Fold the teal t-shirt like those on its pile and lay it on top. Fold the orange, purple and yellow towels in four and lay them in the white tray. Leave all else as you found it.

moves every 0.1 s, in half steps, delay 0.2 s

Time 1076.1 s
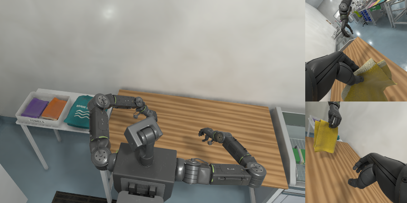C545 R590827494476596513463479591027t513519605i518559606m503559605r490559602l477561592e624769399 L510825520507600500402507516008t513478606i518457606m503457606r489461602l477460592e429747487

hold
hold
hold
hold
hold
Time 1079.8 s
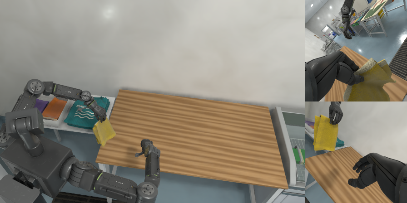C545 R493827471481596519492479597027t513519605i518559606m503559605r490559602l477561592e498768370 L424820520507600497411507544008t514478606i518457606m503457606r490461602l477460592e341744511

B495528490
B496520493
B497513496
hold
B503505499
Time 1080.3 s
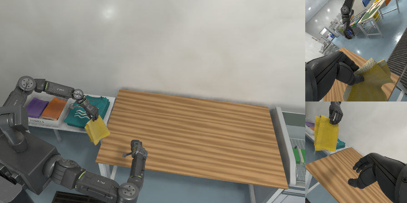C545 R479827470482596520496479598027t513519605i518559606m503559605r490559602l477561592e480768369 L412820523507600497413507548008t514478606i518457606m503457606r490461602l477460592e329744517

B510512500
B517522500
B524530500
B530538501
B535544501
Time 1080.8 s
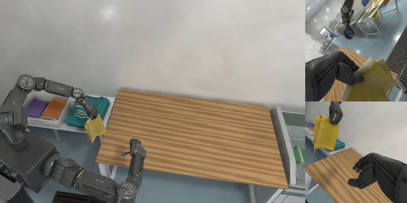C545 R477827474481596520496479598027t513519605i518559606m503559605r490559602l477561592e476769375 L411820526506600498413506548008t514478606i518457606m503457606r490461602l477460592e325744523

B538548501
B539550501
B539550501
B539549500
B537546500
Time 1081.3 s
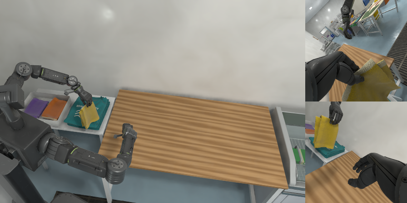C545 R463827505482596520496479598027t513519605i518559606m503559605r490559602l477561592e463769403 L396820557507600497413507548008t514478606i518457606m503457606r490461602l477460592e312744551

B532542501
B527536501
B522528500
B515519500
B507509500
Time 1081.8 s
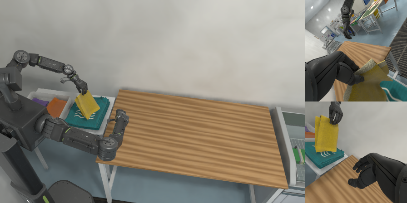C545 R450827534482596519496480598027t513519605i518559606m503559605r490559602l477561592e451768431 L383820585507600497413508548008t514478606i518457606m503457606r490461602l477460592e299743579

B505506501
B511514502
B519527503
B526537504
B528539505
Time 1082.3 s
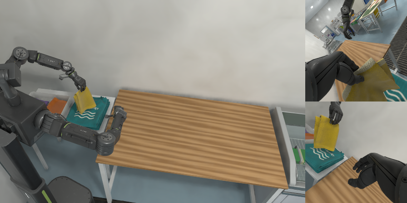C545 R447827540481596520495479598027t513519605i518559606m503559605r490559602l477561592e447768440 L380819592506600498412507548008t514478606i518457606m503457606r490461602l477460592e295743588

B524534505
B516522503
hold
L534488456505500504500
R522506464
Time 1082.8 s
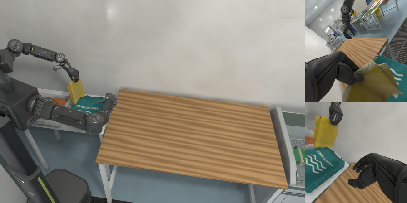C545 R430826569483597518493481598027t513519605i518559606m503559605r490559602l477561592e437768461 L363821619508600495412510546008t514478606i518457606m503457606r490461602l477460592e286743606

R499502491500498500500
R489504515
hold
hold
hold
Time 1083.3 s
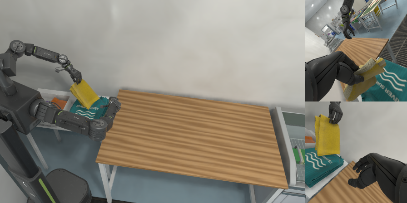C545 R437827560482596520495479598027t513519605i518559606m503559605r490559602l477561592e438768461 L369819611506600498412506546008t514478606i518457606m503458606r490461602l477460592e287743606

hold
hold
hold
hold
hold
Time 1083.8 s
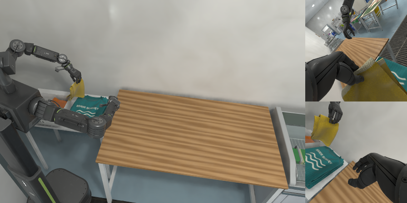C545 R436827562482596519495479598027t513519605i518559606m503559605r490559602l477561592e437768460 L368820613506600498412507546008t514478606i518457606m503458606r490461602l477460592e287742606

R503504497
L503500493
hold
hold
hold
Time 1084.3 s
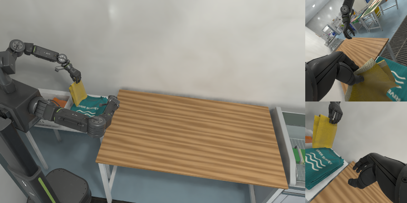C545 R435827564482597519495480598027t513519605i518559606m503559605r490559602l477561592e437768461 L367820614507600497412507546008t514478606i518457606m503458606r490461602l477460592e287742606

hold
hold
hold
hold
hold
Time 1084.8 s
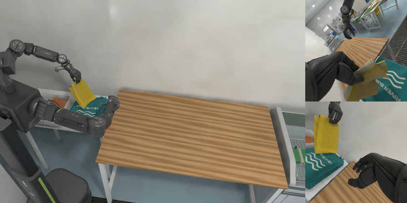C545 R435827563482597519495480598027t513519605i518559606m503559605r490559602l477561592e437768461 L367820614507600497412507546008t514478606i518457606m503458606r490461602l477460592e287742606

hold
hold
hold
hold
hold
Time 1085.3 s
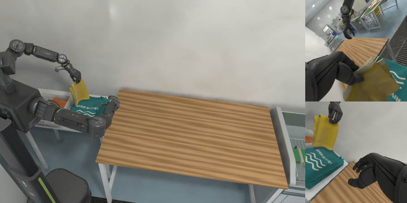C545 R435827563482597519495480598027t513519605i518559606m503559605r490559602l477561592e437768461 L367820614507600497412507546008t514478606i518457606m503458606r490461602l477460592e287742606

hold
hold
hold
hold
hold
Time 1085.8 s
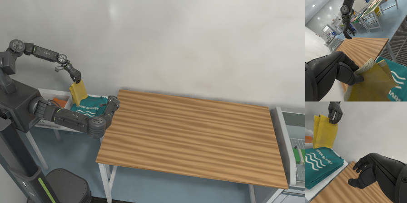C545 R435827563482597519495480598027t513519605i518559606m503559605r490559602l477561592e437768461 L367820614507600497412507546008t514478606i518457606m503458606r490461602l477460592e287742606

hold
hold
hold
hold
hold
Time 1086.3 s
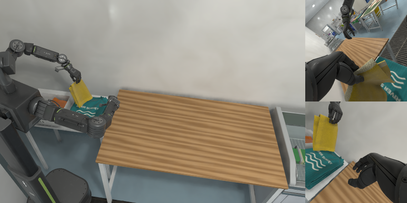C545 R435827563482597519495480598027t513519605i518559606m503559605r490559602l477561592e437768461 L367820614507600497412507546008t514478606i518457606m503458606r490461602l477460592e287742606

hold
hold
hold
hold
hold
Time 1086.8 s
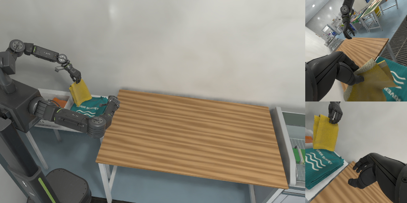C545 R435827563482597519495480598027t513519605i518559606m503559605r490559602l477561592e437768461 L367820614507600497412507546008t514478606i518457606m503458606r490461602l477460592e287742606

hold
hold
hold
hold
hold
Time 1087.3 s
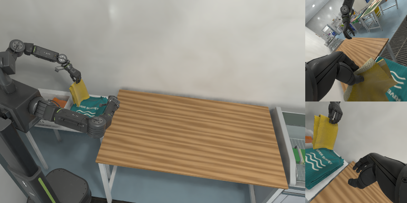C545 R435827563482597519495480598027t513519605i518559606m503559605r490559602l477561592e437768461 L367820614507600497412507546008t514478606i518457606m503458606r490461602l477460592e287742606

hold
hold
hold
hold
hold
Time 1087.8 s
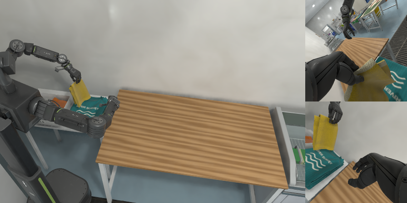C545 R435827563482597519495480598027t513519605i518559606m503559605r490559602l477561592e437768461 L367820614507600497412507546008t514478606i518457606m503458606r490461602l477460592e287742606

hold
hold
L488500502500492496500
L473500508500484494500
L460500512499478491500
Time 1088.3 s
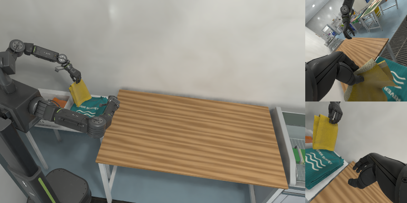C545 R435827563482597519495480598027t513519605i518559606m503559605r490559602l477561592e437768461 L367820614507600497412507546008t514478606i518457606m503458606r490461602l477460592e287742606

L455500514500476489500
L453502513498476488500
L455502514498476488500
L457502515500476489500
L457502515500474489500
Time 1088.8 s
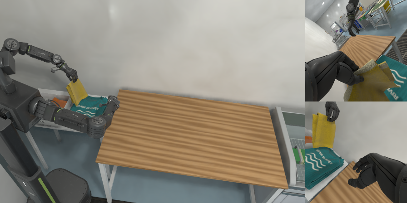C545 R435827563482597519495480598027t513519605i518559606m503559605r490559602l477561592e437768461 L360820616513599498407513534008t513478606i518457606m503457606r490461602l477460592e277741607

L456502512500474489500t500492499
L456502512498474488500
L456502512498476488500
L455502514500476489500
L455502514500476489500
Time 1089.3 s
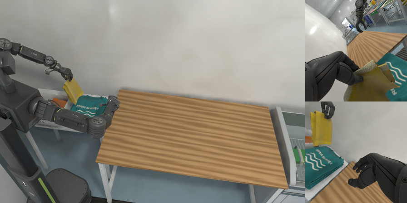C545 R435827563482597519495480598027t513519605i518559606m503559605r490559602l477561592e437768461 L351820620521598501404521516008t512478606i518457606m503457606r490461602l477460592e264741607

L456502512500476489500
L458502513498474488500
L458502513498474488500
L456502512498474488500
L456500512500476489500
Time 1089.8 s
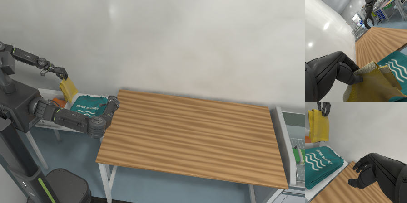C545 R435827563482597519495480598027t513519605i518559606m503559605r490559602l477561592e437768461 L342821624529596505404529499008t511478606i518457606m503457606r489461602l477460592e251744605

L456500512500476489500
L458500513500476489500
L458500513500474489500
L459502511498474488500
L459502511498474488500
